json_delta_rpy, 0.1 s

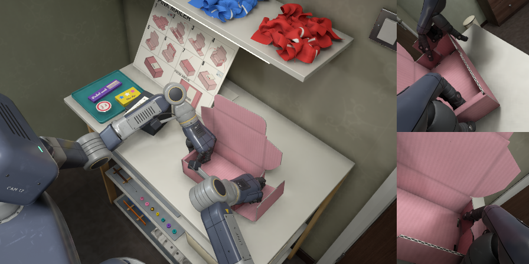R 518 -140 60, 18 -2 -98, 97 -14 19, 96, tips 14 -18 120, 24 106 124, 6 106 125, -10 40 66, -22 39 60. L 536 50 24, 0 -10 -99, 1 99 -10, 6, tips 15 -23 125, 23 -44 123, 6 -44 124, -10 -43 56, -22 -41 52. Base. Camera 47 -382 925, 48 44 -76, 71 -70 4

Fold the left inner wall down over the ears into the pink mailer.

{"right": {"thumb": {"thumb_x": 0.1, "thumb_y": 4.3, "thumb_z": 2.1}}, "left": {"grip": 0.00}}
